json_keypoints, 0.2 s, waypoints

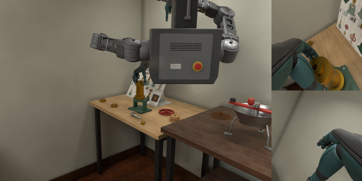R 517 14 694, 52 1 -85, 84 -19 51, 96, tips 15 -12 123, 21 106 124, 4 106 125, -13 107 122. L 451 208 219, 0 -1 -100, -71 -70 1, 79, tips 15 0 125, 24 -93 125, 6 -94 125, -10 -40 66. Base. Camera -1128 220 564, 97 1 -25, 1 -100 0
{"right": {"points": [454.8, 13.5, 796.2, 468.5, 25.4, 664.1, 565.9, 3.4, 723.2], "thumb": [15.0, -12.1, 123.1], "index": [21.1, 105.7, 124.2], "middle": [4.0, 106.3, 125.3], "ring": [-12.5, 106.7, 121.6]}, "left": {"points": [450.3, 210.1, 338.5, 415.8, 173.7, 218.9, 485.7, 243.1, 218.2], "thumb": [15.2, 0.0, 124.6], "index": [23.7, -93.2, 125.5], "middle": [6.4, -93.8, 125.3], "ring": [-9.8, -40.1, 65.9]}, "base": [0.0, 0.0, 0.000]}

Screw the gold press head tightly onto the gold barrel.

{"right": {"points": [454.8, 13.5, 796.4, 468.5, 25.4, 664.3, 565.9, 3.5, 723.4], "thumb": [14.9, -12.0, 123.1], "index": [21.1, 105.6, 124.3], "ring": [-12.6, 106.7, 121.6]}, "left": {"points": [451.0, 206.9, 339.5, 436.5, 159.9, 219.5, 467.2, 253.4, 219.6], "thumb": [15.1, -0.2, 124.6], "index": [23.3, -93.9, 125.5], "middle": [6.4, -94.3, 125.1], "ring": [-9.8, -40.3, 65.3]}}
